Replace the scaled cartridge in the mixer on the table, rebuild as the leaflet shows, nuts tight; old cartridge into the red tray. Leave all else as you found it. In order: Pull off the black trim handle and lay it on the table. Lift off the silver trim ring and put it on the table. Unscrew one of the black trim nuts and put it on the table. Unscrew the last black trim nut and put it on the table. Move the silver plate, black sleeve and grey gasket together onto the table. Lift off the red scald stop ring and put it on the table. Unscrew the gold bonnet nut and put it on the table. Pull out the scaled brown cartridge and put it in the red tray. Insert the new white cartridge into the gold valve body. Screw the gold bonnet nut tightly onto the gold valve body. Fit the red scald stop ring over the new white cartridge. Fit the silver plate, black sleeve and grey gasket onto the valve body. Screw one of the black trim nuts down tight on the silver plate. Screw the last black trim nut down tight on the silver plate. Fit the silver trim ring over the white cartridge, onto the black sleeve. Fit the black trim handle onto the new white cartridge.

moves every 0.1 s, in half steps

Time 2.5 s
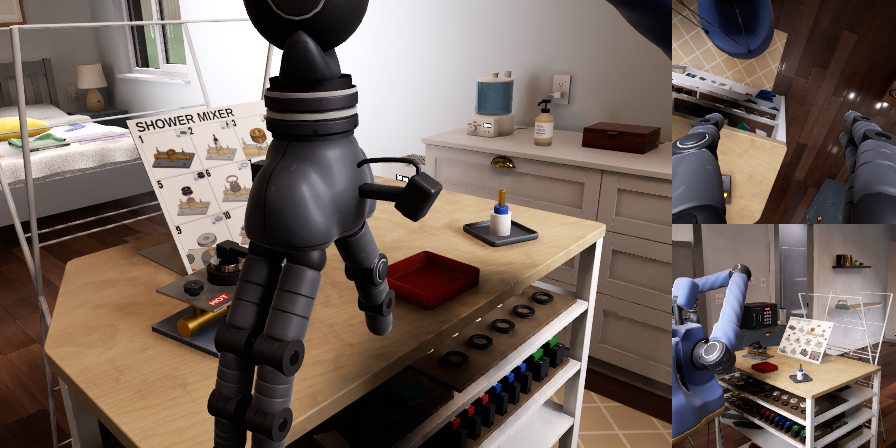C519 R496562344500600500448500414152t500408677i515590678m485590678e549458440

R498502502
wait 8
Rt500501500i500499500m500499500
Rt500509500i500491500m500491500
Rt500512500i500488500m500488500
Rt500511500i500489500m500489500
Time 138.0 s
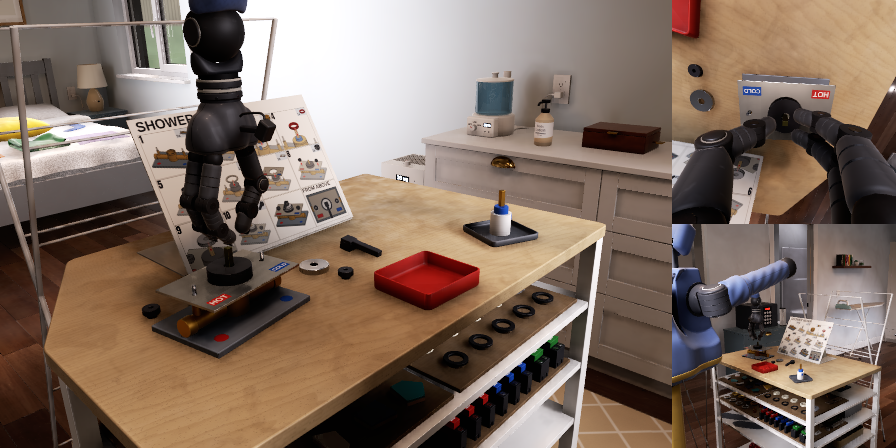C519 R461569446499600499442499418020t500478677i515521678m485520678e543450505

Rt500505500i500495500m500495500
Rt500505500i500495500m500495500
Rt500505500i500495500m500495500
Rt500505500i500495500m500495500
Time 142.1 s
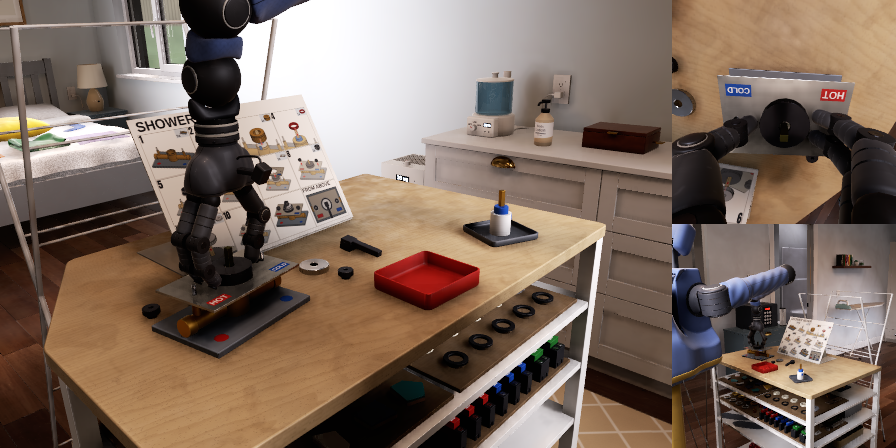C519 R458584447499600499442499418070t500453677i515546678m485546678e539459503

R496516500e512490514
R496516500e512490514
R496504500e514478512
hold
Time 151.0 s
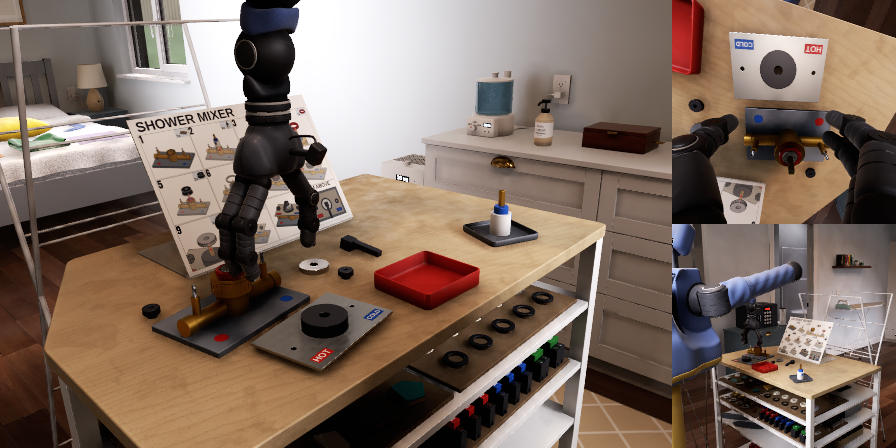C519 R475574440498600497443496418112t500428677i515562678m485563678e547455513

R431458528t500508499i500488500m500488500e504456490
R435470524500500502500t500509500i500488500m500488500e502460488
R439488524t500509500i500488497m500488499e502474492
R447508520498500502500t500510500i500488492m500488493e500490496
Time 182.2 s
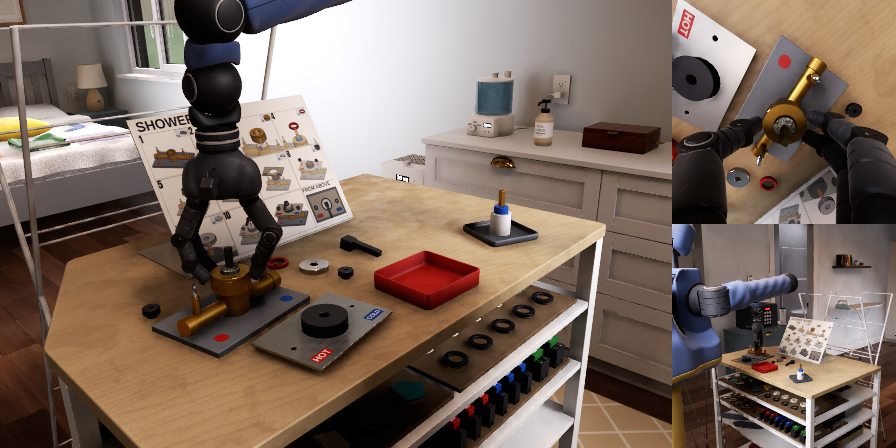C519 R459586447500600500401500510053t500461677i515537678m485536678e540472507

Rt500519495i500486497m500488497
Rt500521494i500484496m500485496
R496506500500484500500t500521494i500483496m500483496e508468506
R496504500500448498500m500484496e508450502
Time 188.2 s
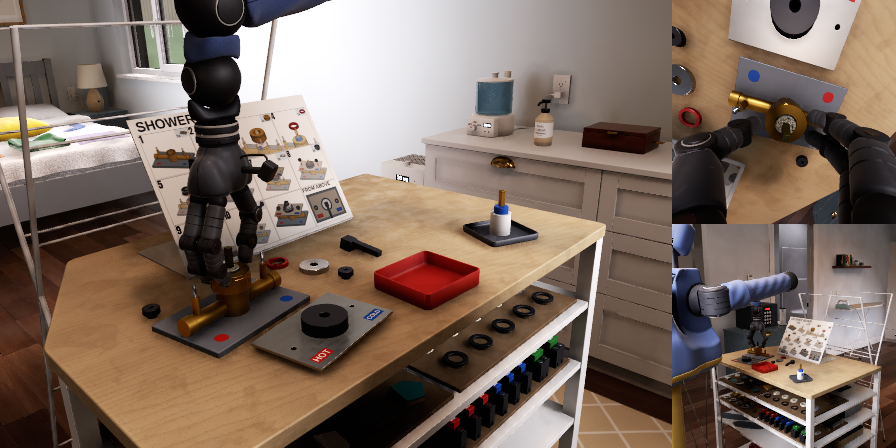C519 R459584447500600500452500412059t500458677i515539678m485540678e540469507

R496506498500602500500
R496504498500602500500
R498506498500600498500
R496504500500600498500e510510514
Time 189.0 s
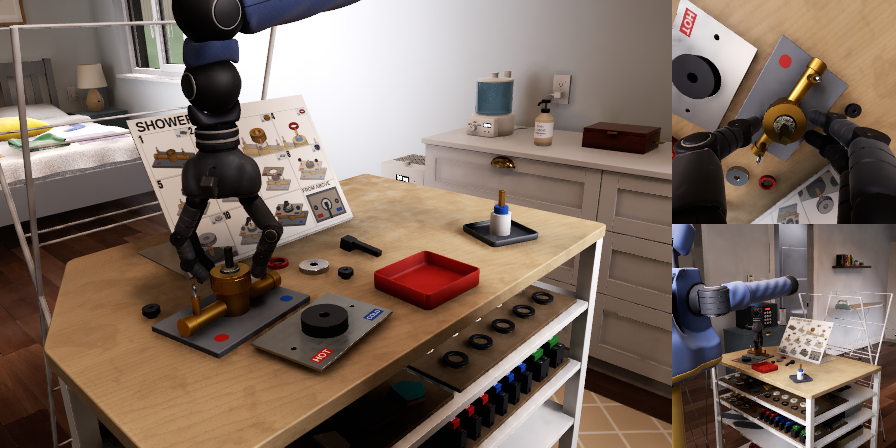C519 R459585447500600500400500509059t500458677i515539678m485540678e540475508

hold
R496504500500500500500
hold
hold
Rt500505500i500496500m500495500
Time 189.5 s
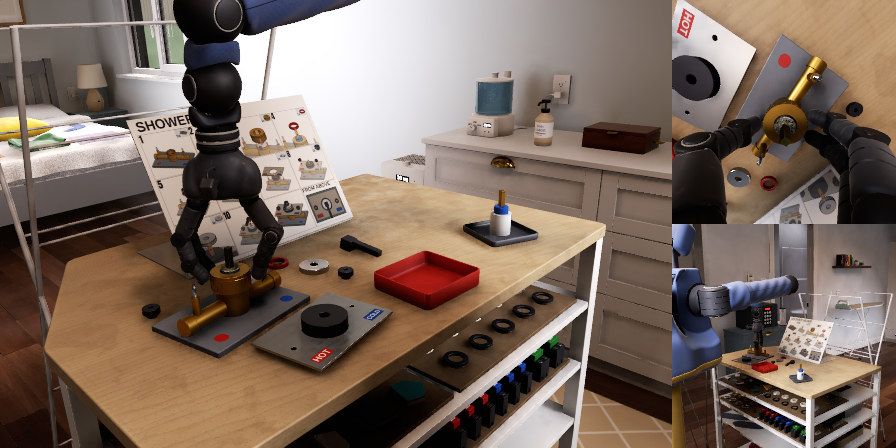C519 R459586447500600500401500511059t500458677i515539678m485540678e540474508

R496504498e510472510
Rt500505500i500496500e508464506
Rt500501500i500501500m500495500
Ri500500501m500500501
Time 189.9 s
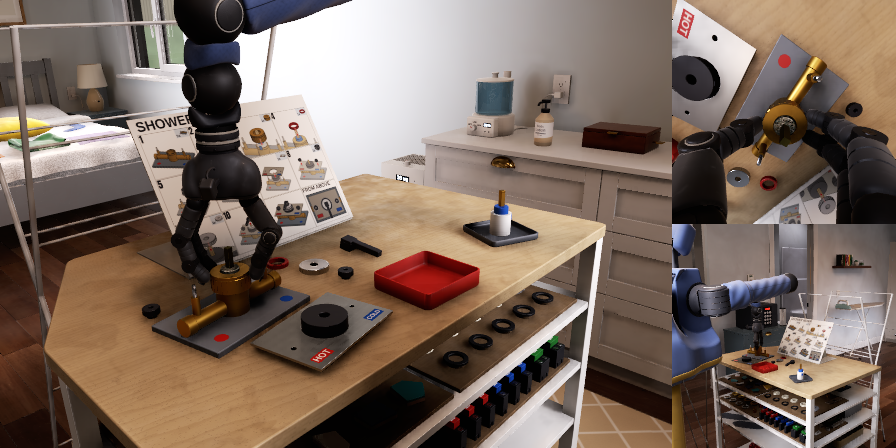C519 R459586447500600500401500511053t500462677i515538678m485536678e540472507

Rt500507498i500494499m500495499
Rt500515496i500488498m500489497
Rt500521494i500484496m500484496
R496504498500482500500e510466508
R496502498500448500500t500520495i500484497e508450502
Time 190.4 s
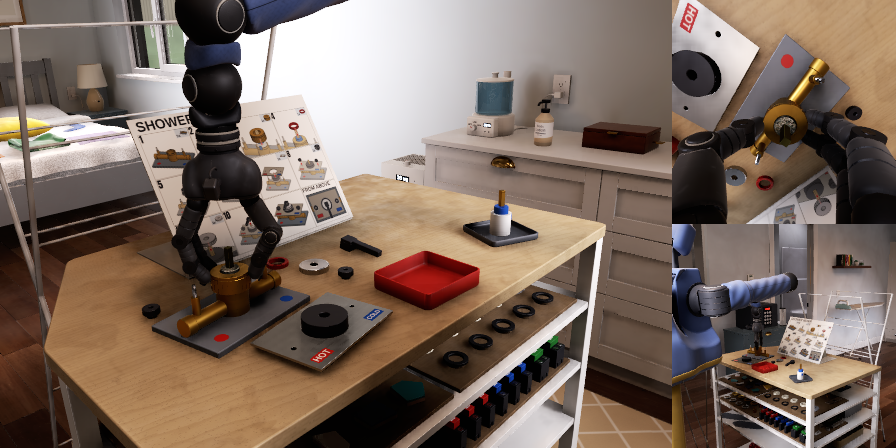C519 R459586447500600500400500501049t500464676i515536678m485534678e540470507

R496502498500420500500m500485497
R496504498500404498500e508444498
R496502498500398498500i500484496m500484496
R496504498500402500500e508444496
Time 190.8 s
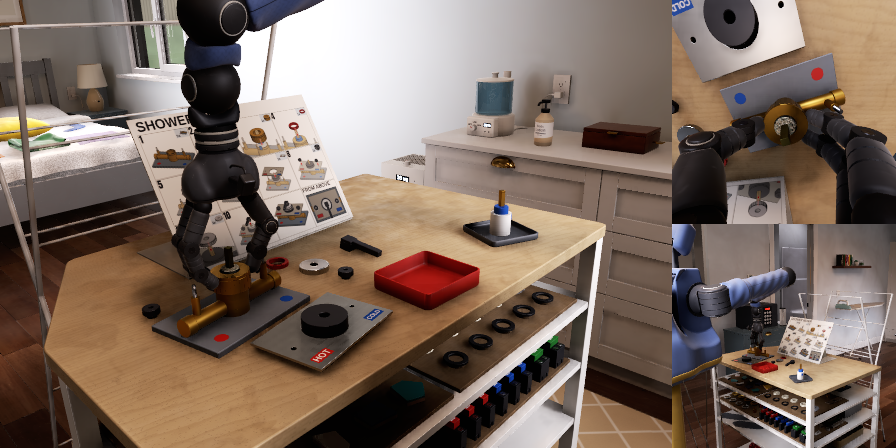C519 R458586447500600500423500437049t500464676i515536678m485535678e539463504

R498504498500408500500e510458502
R498504498500406498500
R498504498500400498500
R500504498500396500500e508444492
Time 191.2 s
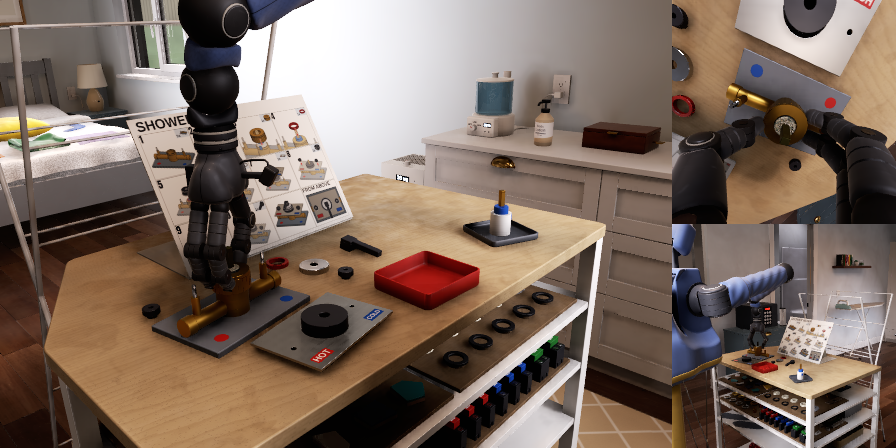C519 R458586447500600500482500402049t500464676i515536678m485534678e538457501

R500504498500396500500
R500504498500394498500e509434484
R500504498500394498500
R500504500500394498500e509432478
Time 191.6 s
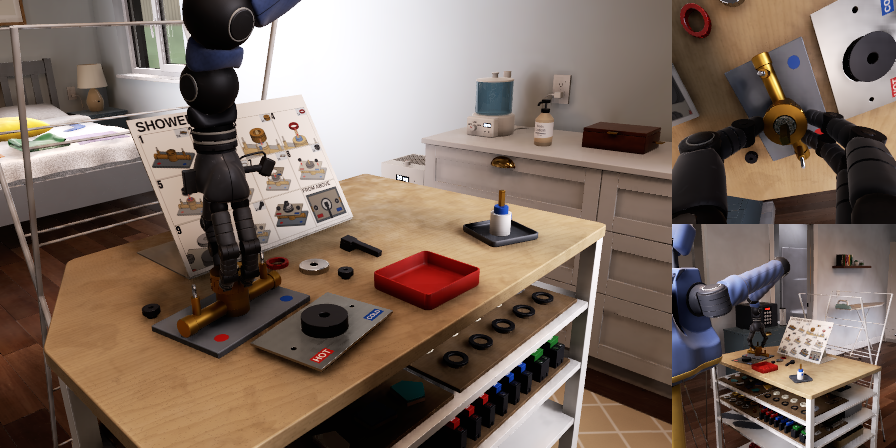C519 R458586447500600500555500417049t500463676i515536678m485534678e537448496

R500504500500394500500
R500504500500394500500
R500504502500394498500e509432468
R498504502500396498500
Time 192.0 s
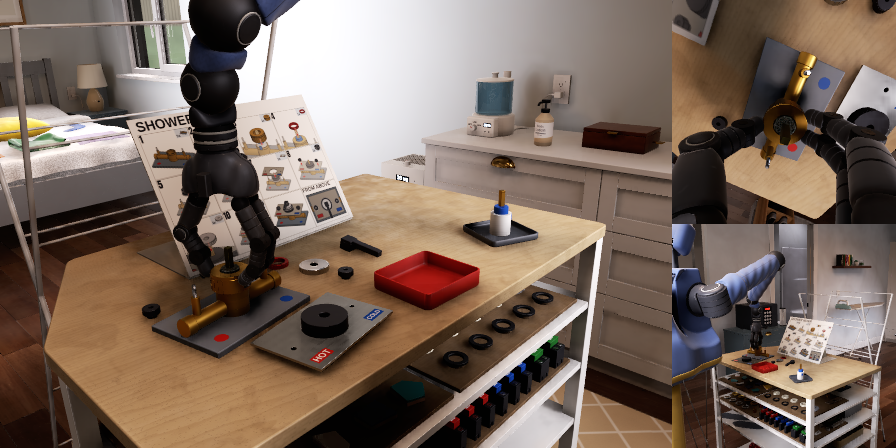C519 R458586446500600500598500480049t500463676i515536678m485534678e536440489

R498504502500396498500
R498504502500394500500e509432460
R498504502500394500500
R498504502502394500500
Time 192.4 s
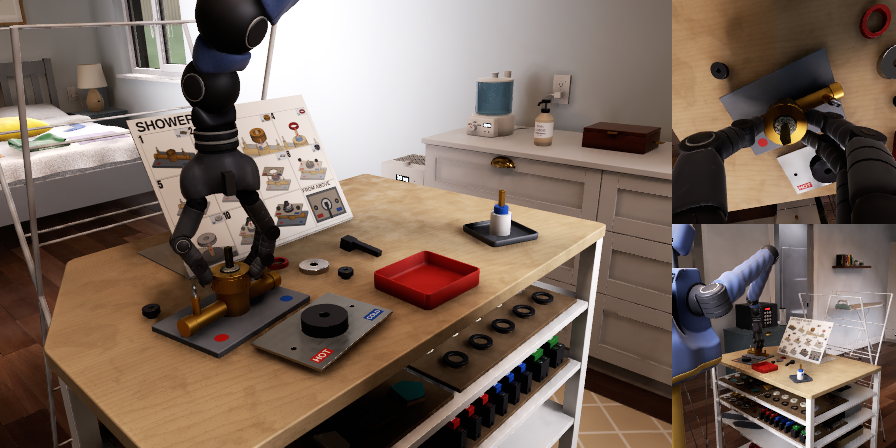C519 R458586446500600500584500554049t500464676i515536678m485534678e535431479

R496504502502396500500
R496504500500398498500
R496504502500398498500e511448462
R496504500500400500500e515458482
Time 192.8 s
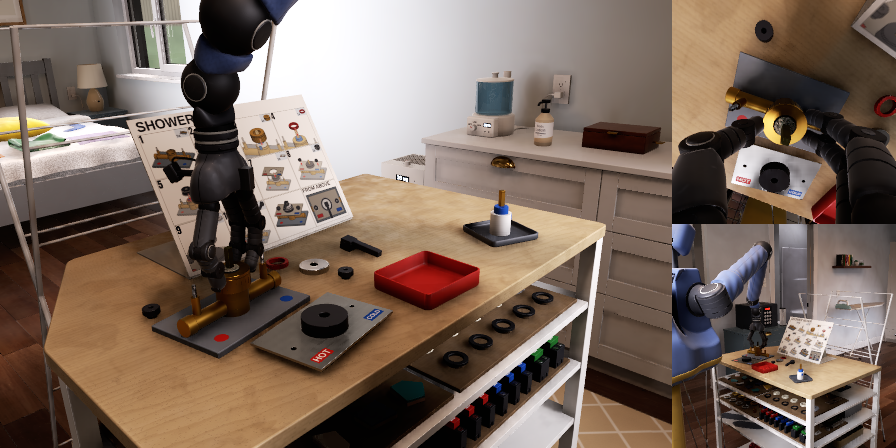C519 R459585446500600500524500597049t500464676i515536678m485534678e534426470

R496504500500404500500e516466497
R496504500500424500500e516470501
R496504500500460500500
R496504500500488500500
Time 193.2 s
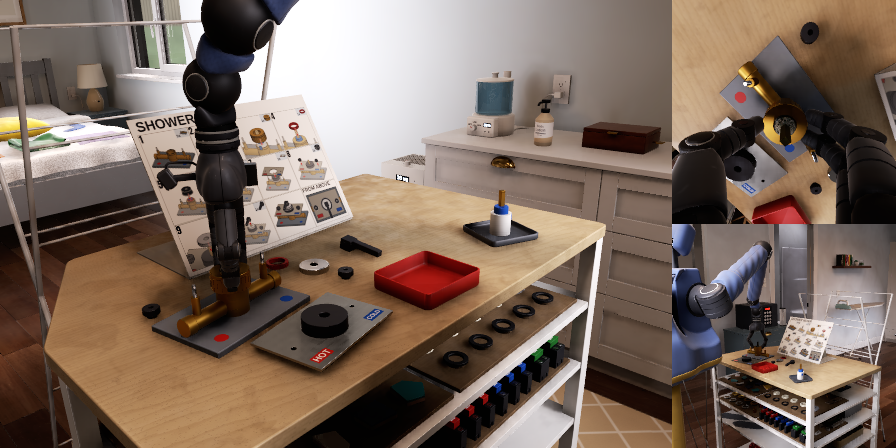C519 R459585446500600499480501598049t500464676i515536678m485534678e535425470

hold
hold
R494502498
R494498498e518472511
R496494498e519474519
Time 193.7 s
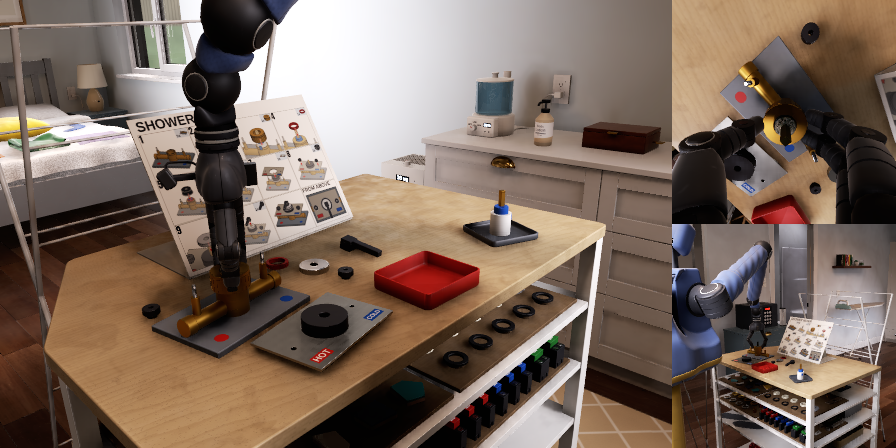C519 R459585446500600500480500598049t500464676i515536678m485534678e535425471

R496490500e521472521
R496492500e519472517
Re516474509
hold
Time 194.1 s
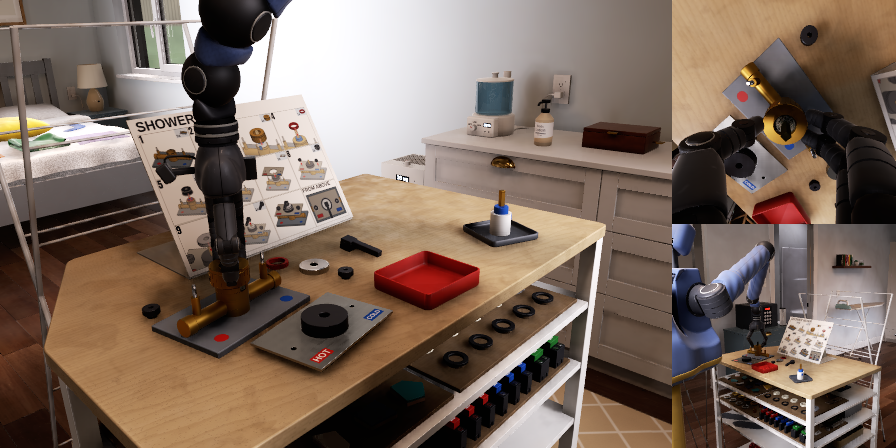C519 R459583446500600500480500598049t500464676i515536678m485534678e536426474

hold
R496488500e521470517
R496474500e527470531
R496464500e531470537
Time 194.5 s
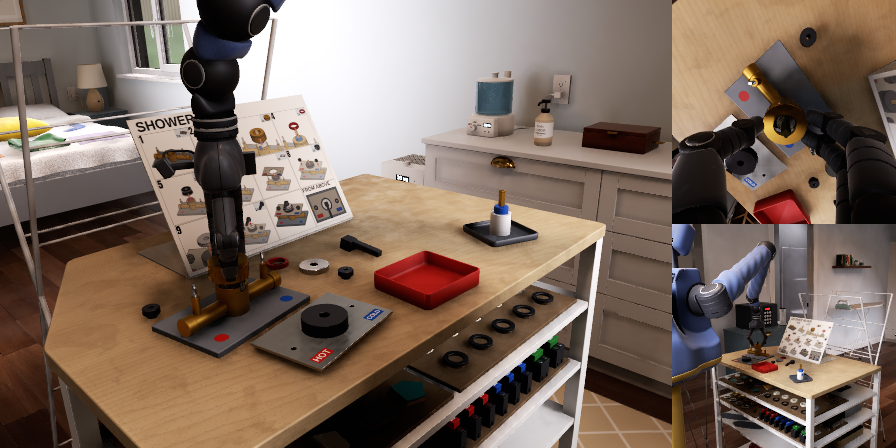C519 R459580446500600500480500598049t500464676i515536678m485534678e537426477

R498460500500502500500e531472535
R496454496500510498500e533472537
R496452490500518498500e531476539
R501460472500524500500e523492539
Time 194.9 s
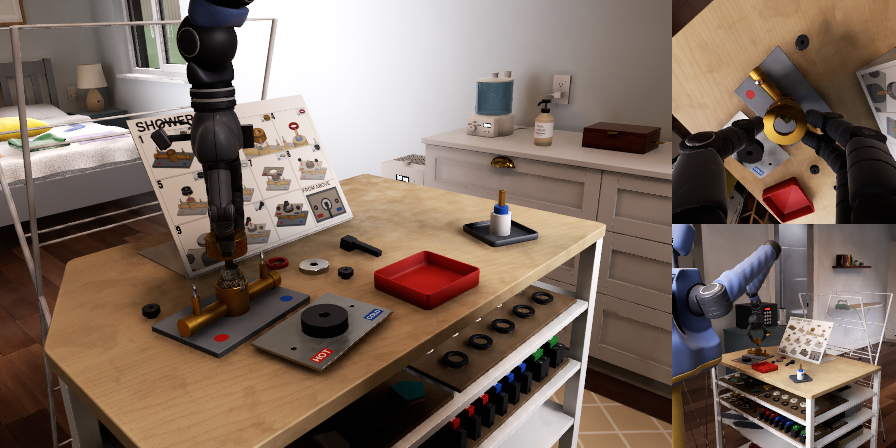C519 R459570445500600499487501599049t500464676i515536678m485534678e540425484

R506474454500526500500e515496527
R508494432500528498500e502496500
R509510418500530498500
R511534412500532498500
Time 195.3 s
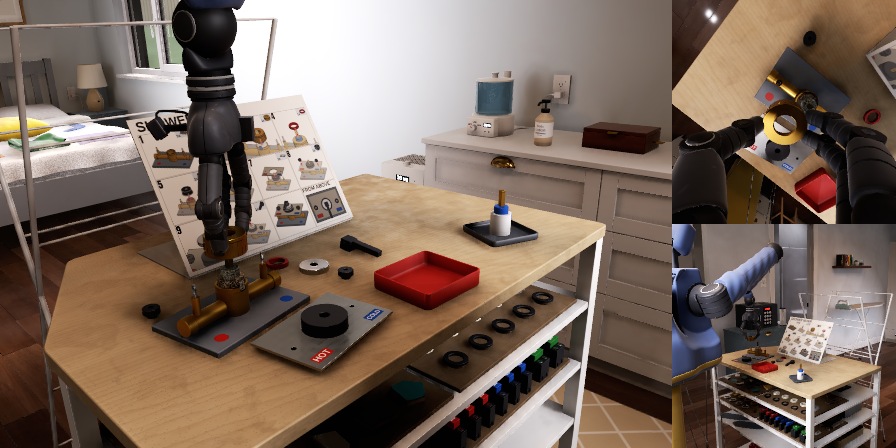C519 R461567433500600500507500600049t500464676i515536678m485534678e539429485

R511550416500534500500
R511564416500536500500
R511570416500538500500
R511566418500536500500
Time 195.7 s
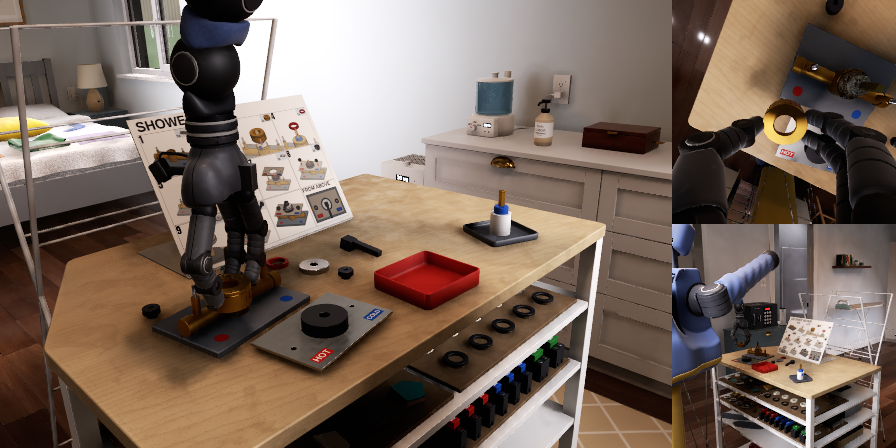C519 R464577417500600500530500595049t500464676i515536678m485534678e532441479

R511562424500534500500
R508558438500530500500
R505556458500526500500
R501550478498518500500
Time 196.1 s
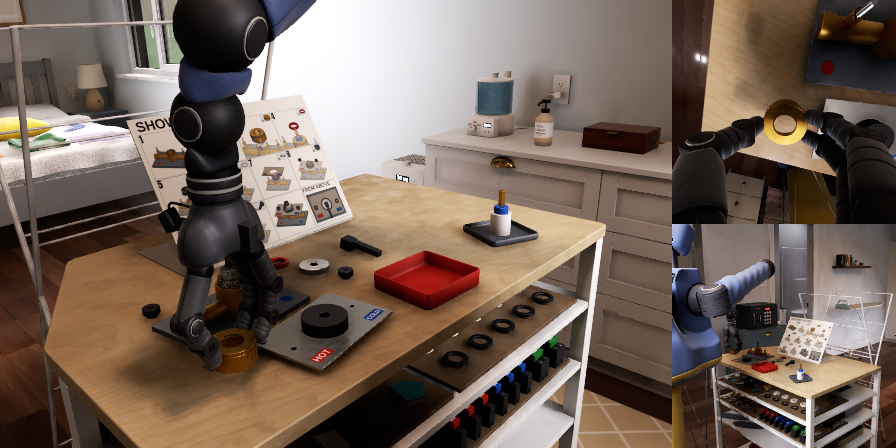C519 R467591402500600501554499584049t500464676i515536678m485534678e526452473

R498540492498510500500
R498524500
R498510500
hold
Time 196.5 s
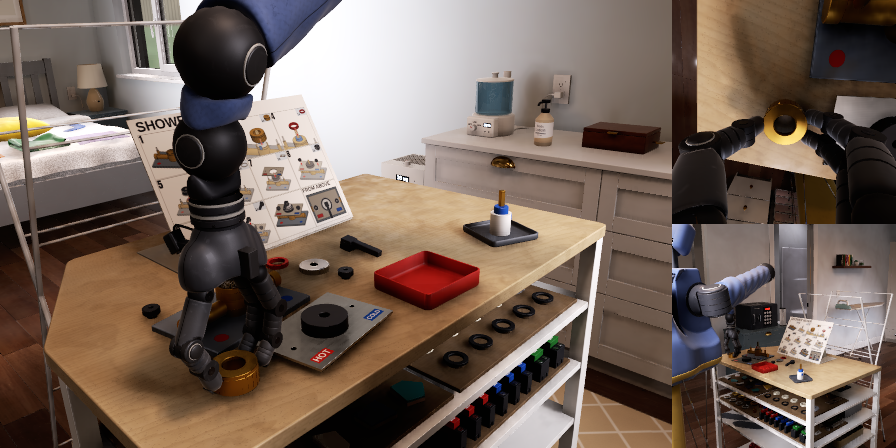C519 R467596401500600500558500582049t500464676i515536678m485534678e525457473

hold
hold
R496508500
R496512500
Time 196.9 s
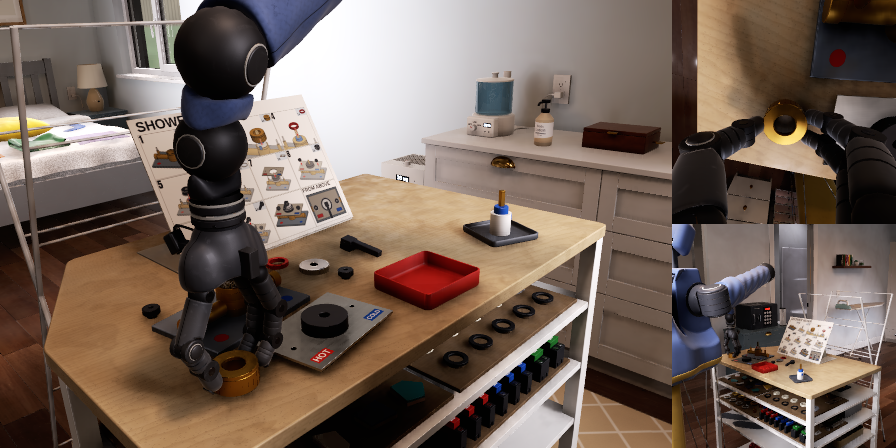C519 R467597401500600500557500582049t500464676i515536678m485534678e525457473

R498514500
R498512500
R498502500
hold
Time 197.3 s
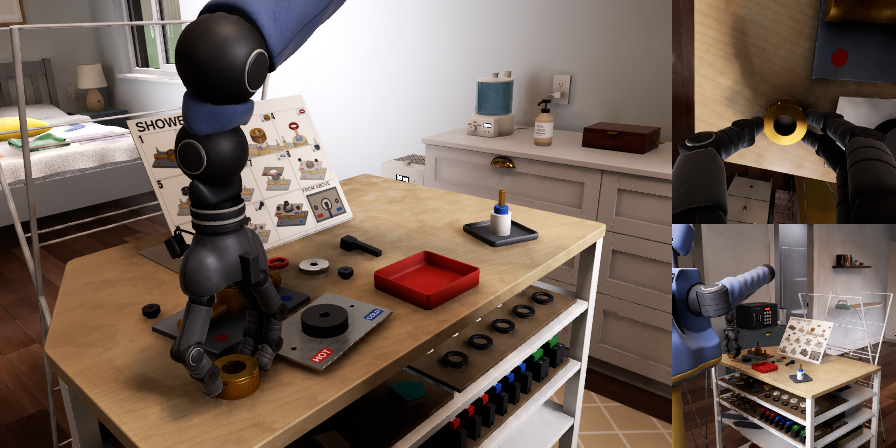C519 R467598401500600499557501582049t500464676i515536678m485534678e525458473

hold
hold
hold
hold
Rt500516496i500488498m500488497
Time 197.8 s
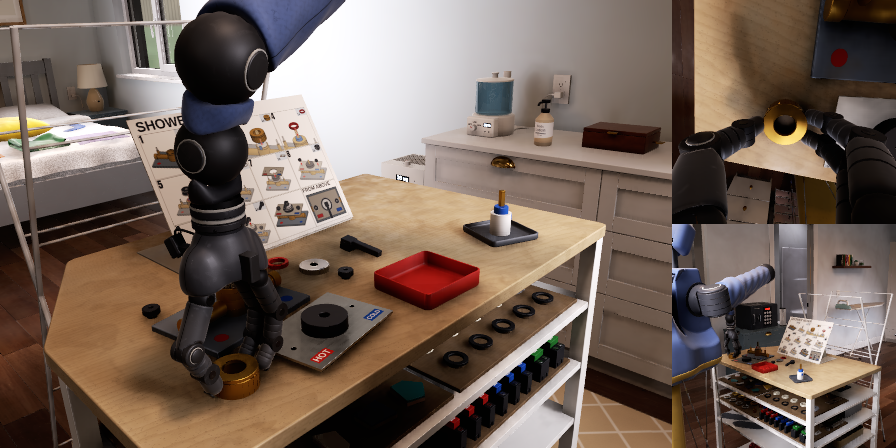C519 R467598401500600500557500582049t500464676i515536678m485534678e525458473

R498504500500502500500t500506499i500495499m500495499
Rt500499500i500501500m500501500
R496500500t500498500i500502500m500502500
R496488500t500497500i500503500m500503500
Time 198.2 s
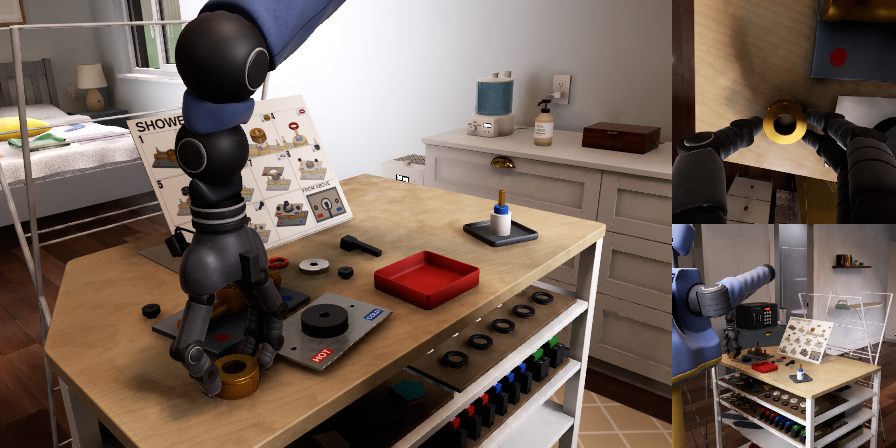C519 R467597401500600499558500581053t500461677i515538678m485536678e525458473

R496470500502504500500t500497500i500503500m500503500
R496458506500534500500
R496452514500568500500t500498500i500501500m500503500
R493456532500586498500
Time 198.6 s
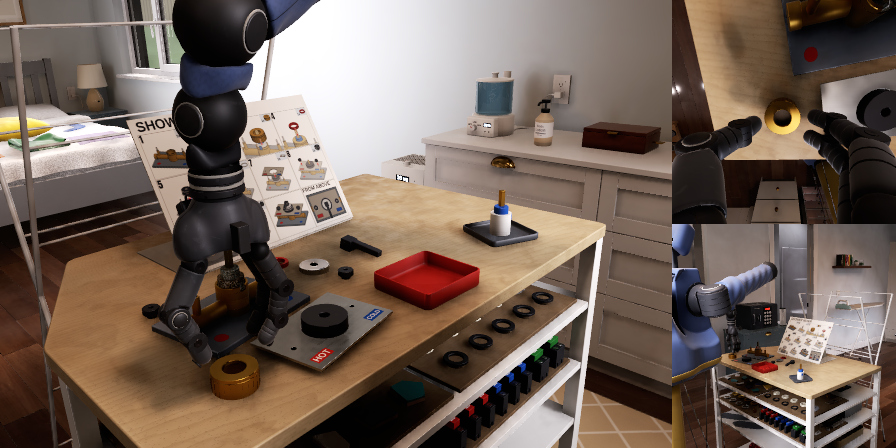C519 R466587403499600500581501559058t500459677i515540678m485539678e527455477

R489460544500592498500m500502500
R486464552500596498500e524490551
R488464552500596500500e524486547
R488464550500596500500e526488549
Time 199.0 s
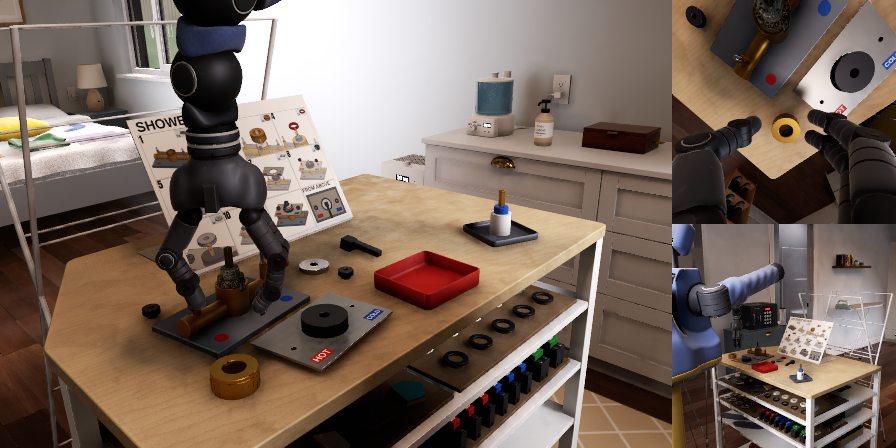C519 R464579414500600500600500492059t500459677i515540678m485540678e531457487

R488464550500594500500e525492545
R486466550500592498500e525472535
R486468550500592498500e525452525
R486472552500594498500e527436519
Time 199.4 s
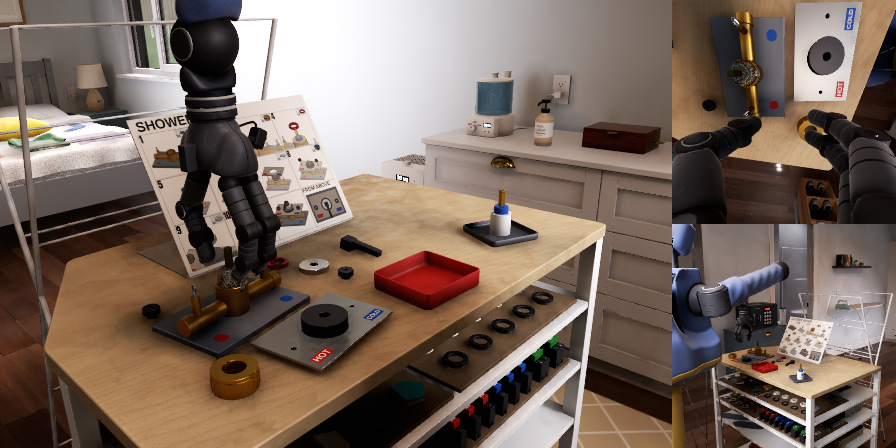C519 R463571425500600499572500431059t500458677i515540678m485540678e535454495

R486478554500594500500e527454525
R484482558500596500500e529454527
R486490562500596500500e527470531
R486494562500592498500e527478533
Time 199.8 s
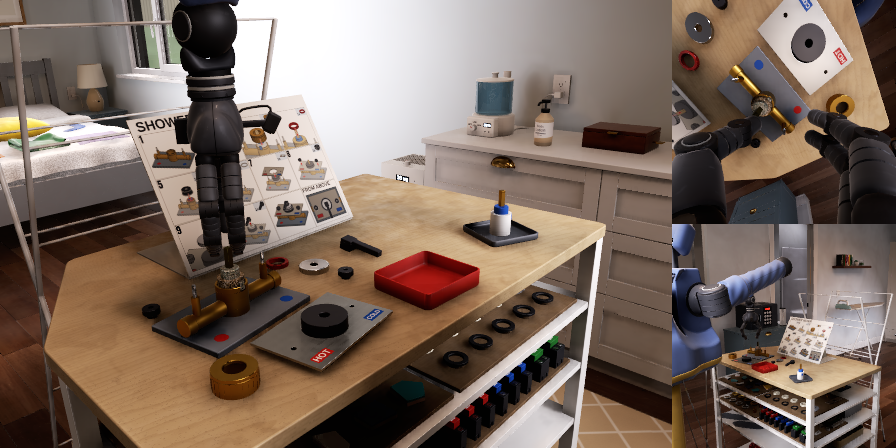C519 R460567437500600500510500401059t500458677i515540678m485540678e539449499

R486500558500588498500e527470527
R486510548500588500500e523482527
R489522534500584500500e517510531
R493542520500562500500e509528526
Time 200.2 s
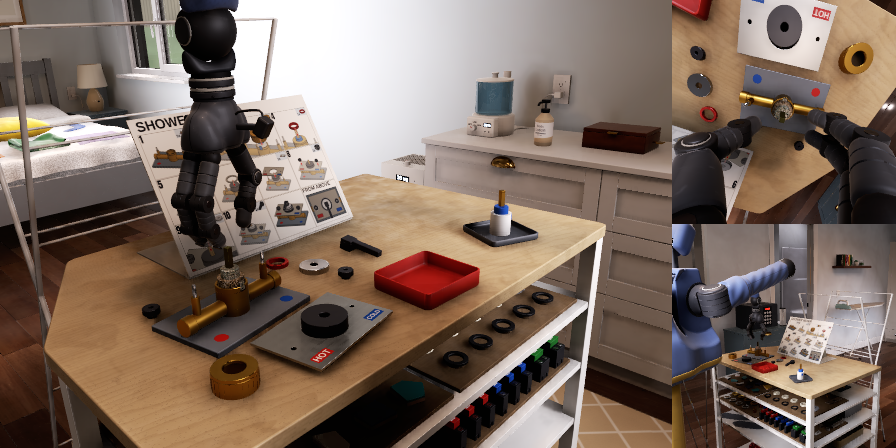C519 R459569446500600499451500413059t500458677i515540678m485540678e541451503

R494552508500534500500e505524518
R496552500502512500500e504512510
R496542498
R496526498500500500500
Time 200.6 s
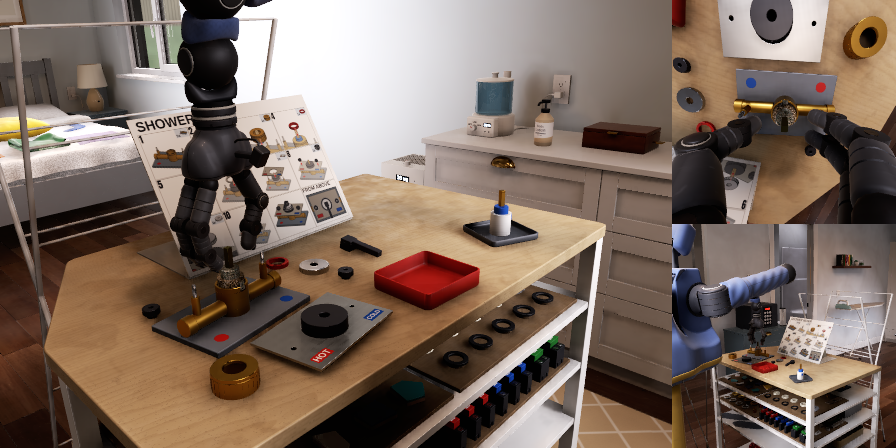C519 R459578447500600500443500418059t500458677i515540678m485540678e540458504

hold
hold
hold
Rt500503500i500497500m500497500
Rt500505500i500495500m500495500
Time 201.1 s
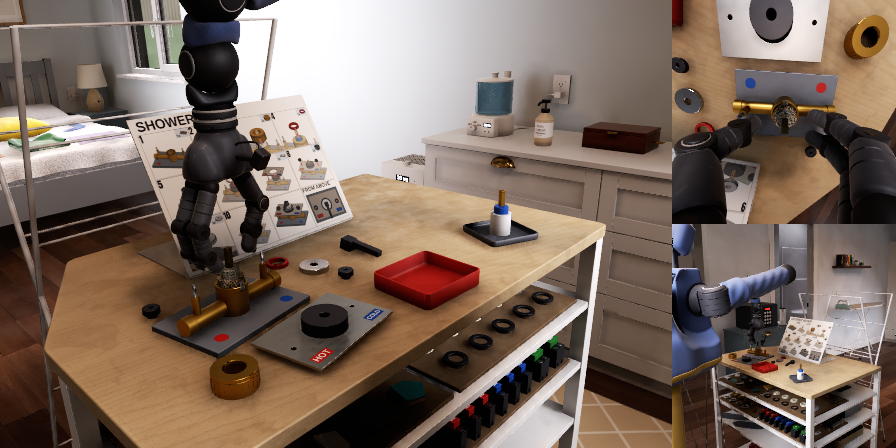C519 R459579447500600500442500418059t500459677i515540678m485540678e540459504

hold
Rt500505500i500495500m500495500
Rt500501500i500499500m500500501
Rt500505499i500496499m500496499
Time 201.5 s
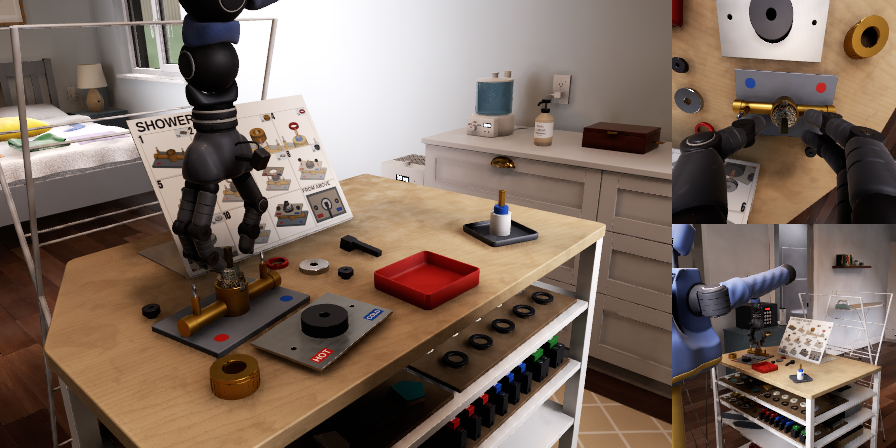C519 R459579447500600500443500418048t500464677i515535678m485535678e540459504

Rt500502500i500498500m500498500
Rt500506499i500496499m500495499
Rt500500501i500499500m500499500
Rt500506499i500496500m500496500
Rt500498501i500500501m500500501
Rt500498500
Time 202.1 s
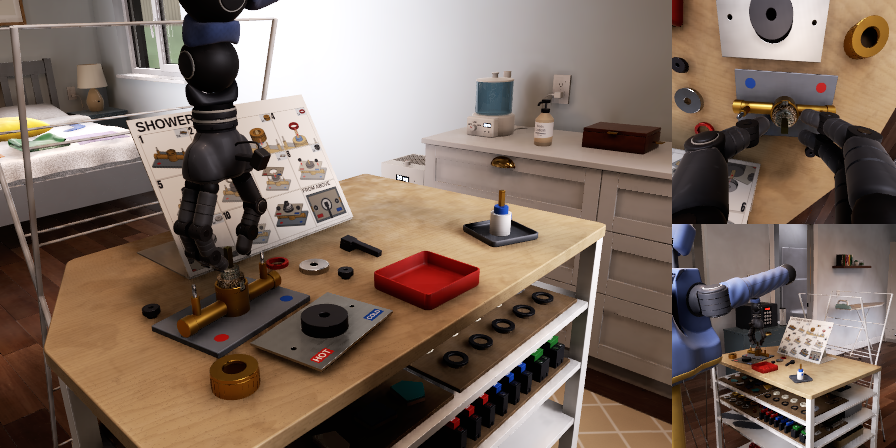C519 R459579447500600500443500418038t500470676i515530678m485530678e540459504

Rm500502500
R496506500i500501500
R496520500
R496536500
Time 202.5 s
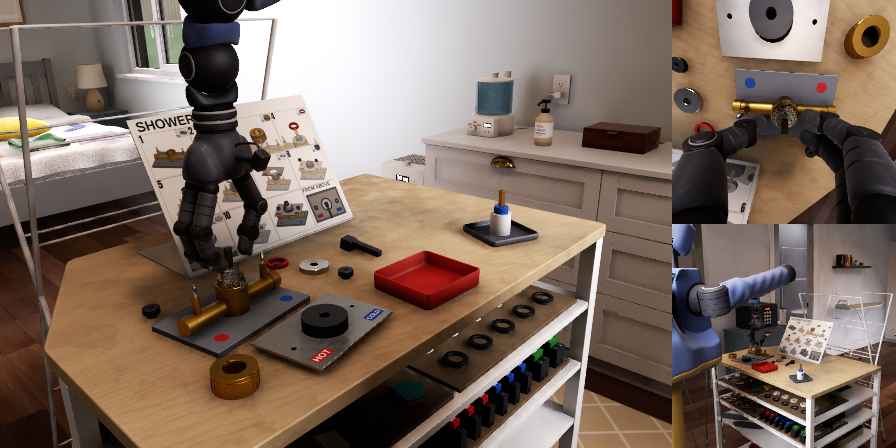C519 R459580447500600500442500418043t500466677i515532678m485532678e540460504

R496544500
R496540500
R496526500
hold
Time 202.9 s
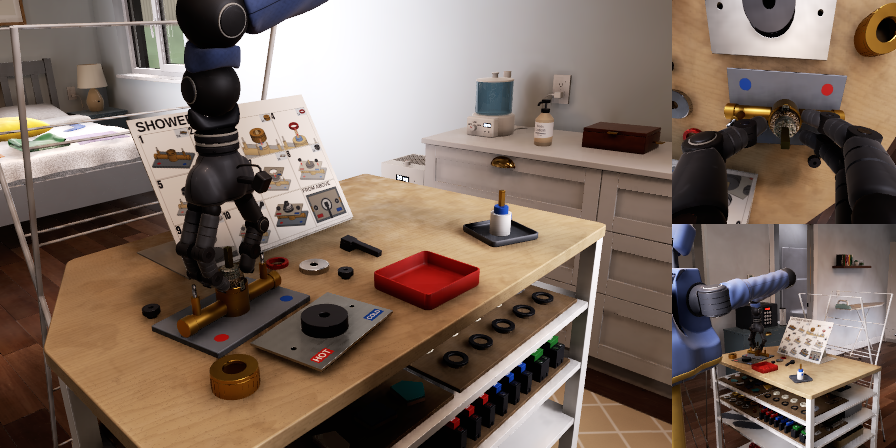C519 R458587447500600500443500418043t500466677i515532678m485532678e539464504

hold
Rt500503500i500496500m500497500
Rt500505500i500495500m500495500
Ri500495500
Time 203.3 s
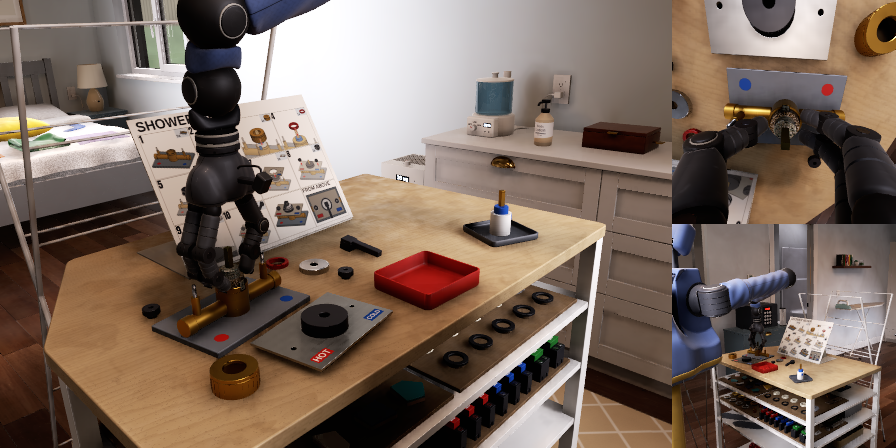C519 R459587447500600500443500418039t500468676i515529678m485530678e539464504

Rt500505500i500495500m500496500
Rt500505500i500495500m500496500
Rt500499500i500495500m500496500
Rt500503499i500498499m500499500
Rt500510497i500492497m500494498
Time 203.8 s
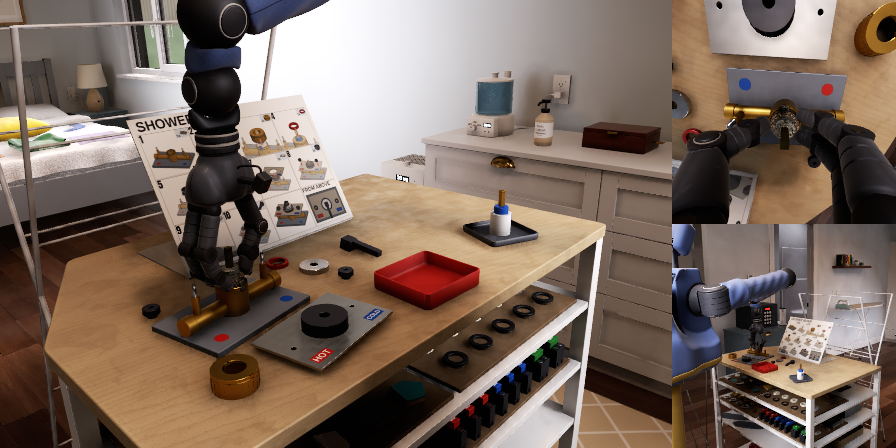C519 R459587447500600500443500418033t500471677i515525678m485526678e539464504

Rt500519494i500488496m500489497
Rt500521492i500485495m500486495
Rt500519493
Rt500519493i500484495m500485495
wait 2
R496492500
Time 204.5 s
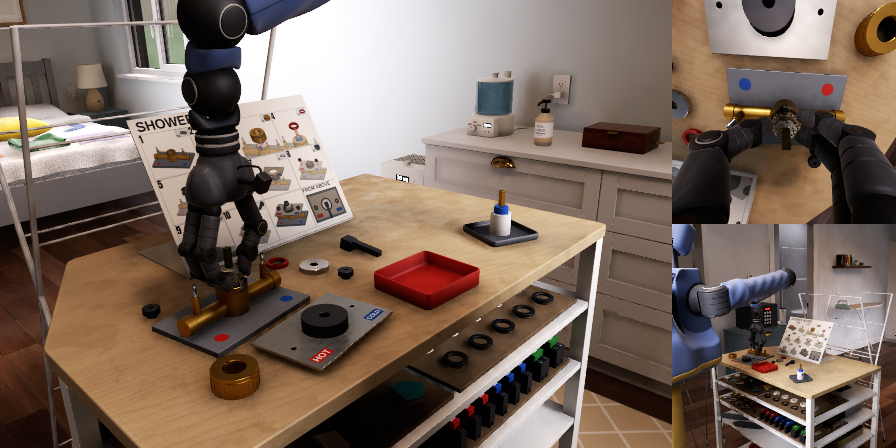C519 R459587447500600500442500418029t500474676i515525678m485526678e539464504

R496480500
R496472498
R498470498e514458508
R496468500e516452509
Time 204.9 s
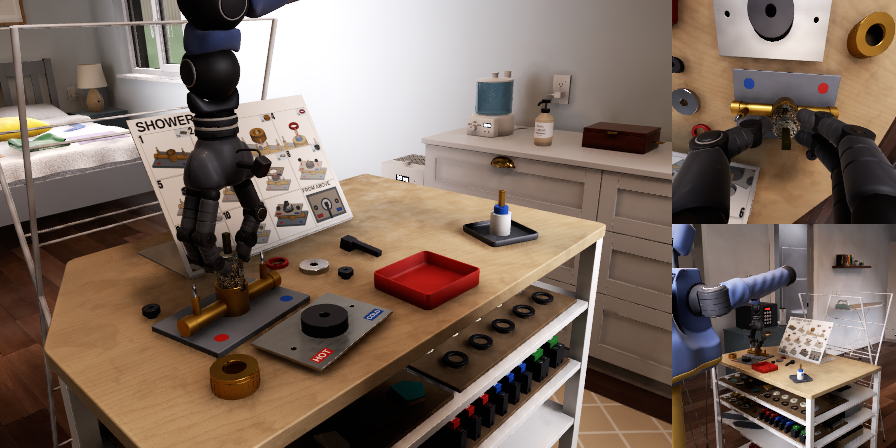C519 R459581447500600500442500418029t500474676i515525678m485526678e540461504

R498466500
R510464502
R524456507
R542460511e547436540
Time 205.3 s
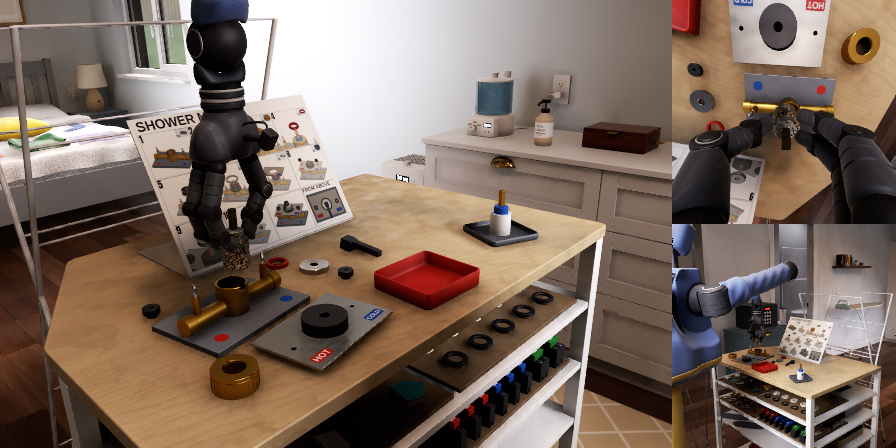C519 R463571448500600500443500418029t500474676i515525678m485526678e543455507

R558472516e553422538
R571488520e559434546
R583502521
R591518523
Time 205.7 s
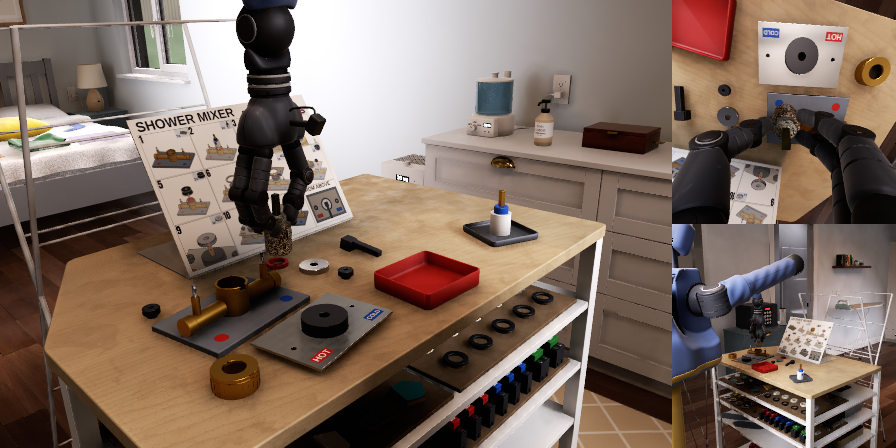C519 R479569452499600500443500418029t500474676i515525678m485526678e552446516

R597524527
R599528527e572486566
R599528525
R599526523
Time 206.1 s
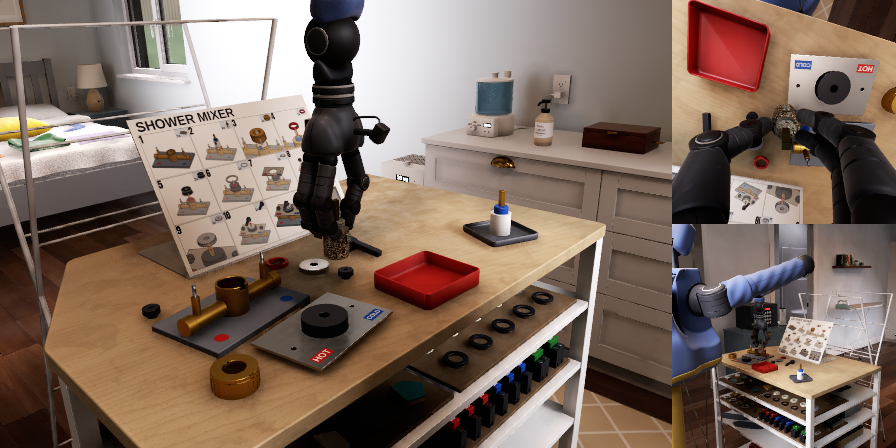C519 R501574458499600500443500418029t500474676i515525678m485526678e565447529

R599528525
R599526525e574494554
R599528525e574494550
R593526525e573496546
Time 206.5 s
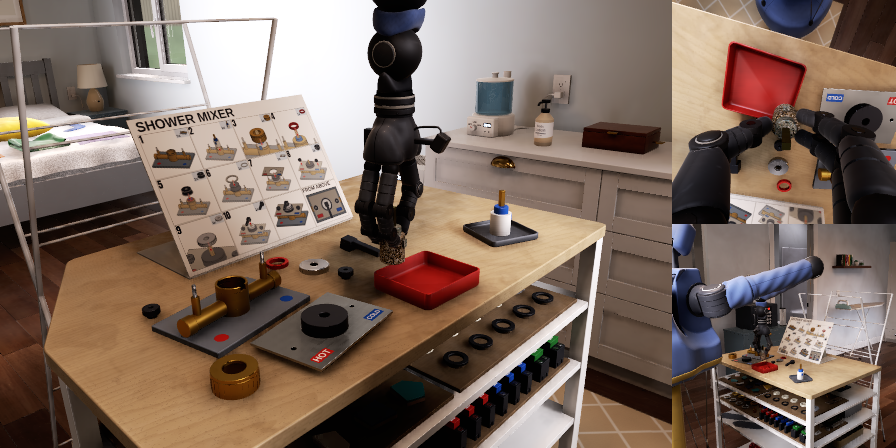C519 R523579464499600500442500418029t500474676i515525678m485526678e579449540

R585524523
R564518516
R540512509
R518506505
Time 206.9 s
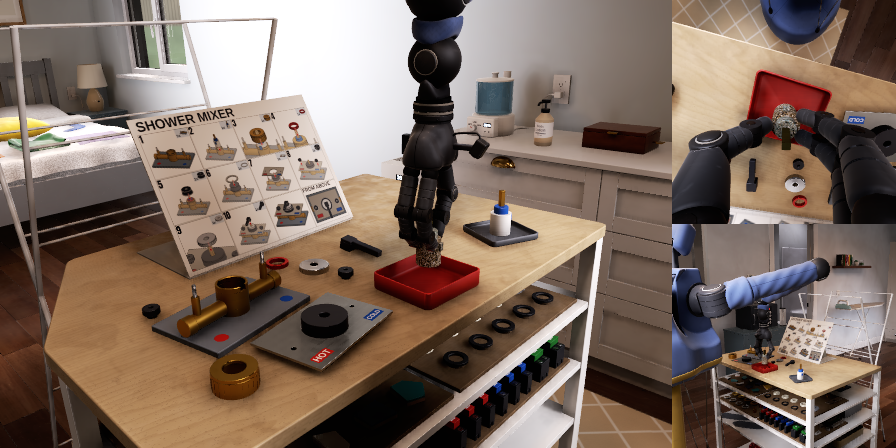C519 R536582467500600500442500418029t500474676i515525678m485526678e588452547

hold
hold
hold
R496520500
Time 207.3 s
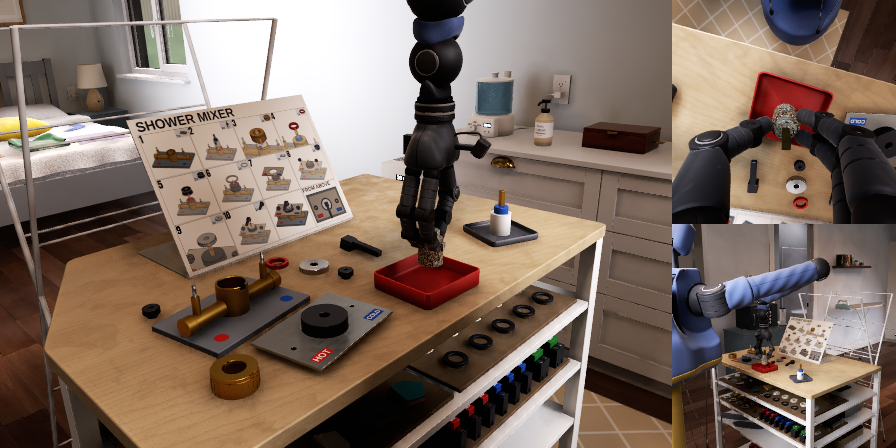C519 R536582467500600500442500418029t500474676i515525678m485526678e589452548

R496534500
R498540500
R496534500e502504502
R498522498
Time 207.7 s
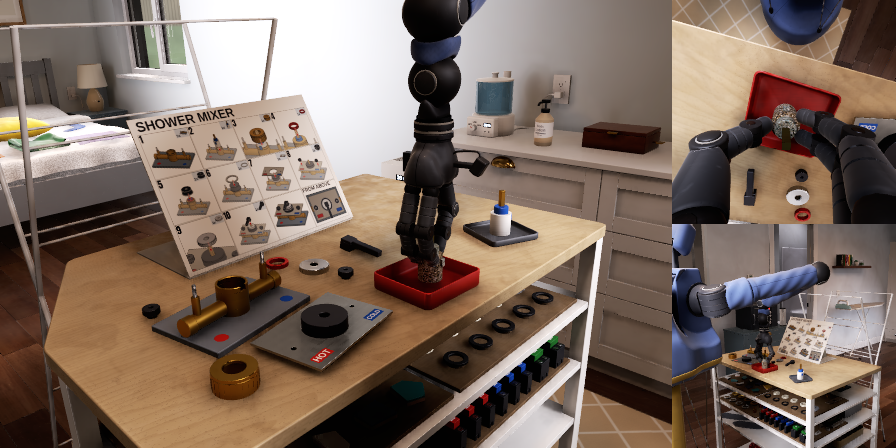C519 R536589467500600500442500418029t500474676i515525678m485526678e587457548

hold
hold
hold
R496504500
